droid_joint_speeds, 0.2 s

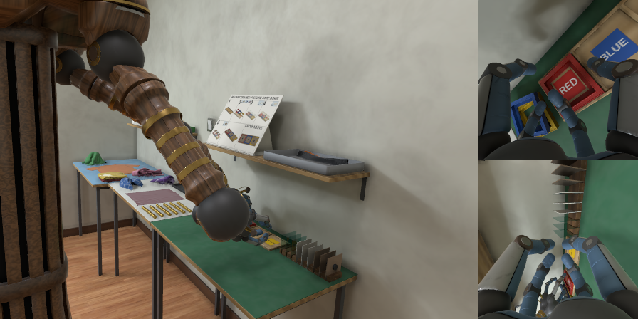R joints 75 48 -137 112 -40 -66 -38, 646 -225 151, 92 -9 -37, -19 73 -65, 28, tips 0 -24 179, 24 0 179, 0 24 178, -24 0 179. L joints -45 63 113 69 -36 -39 27, 852 149 46, 54 -5 -84, -8 -100 0, 119, tips 0 86 179, 70 0 179, 0 -53 179, 13 0 156. Torso joints 461. Base. Camera -210 -1042 627, 65 74 -17, 76 -65 5

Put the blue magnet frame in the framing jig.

[0.00, 0.00, 0.00, 0.00, 0.00, 0.00, 0.00, 0.86, 0.000, 0.000, 0.000, 0.000, 0.000, 0.000, 0.000, 0.000, 0.000, 0.000, 0.000, 0.000, 0.08, -0.01, -0.14, 0.16, 0.14, -0.34, -0.30, 0.39, 0.000, 0.000, 0.000, 0.000, 0.000, 0.000, 0.000, 0.000, 0.000, 0.000, 0.000, 0.000, 0.001, 0.000, 0.000, 0.00]
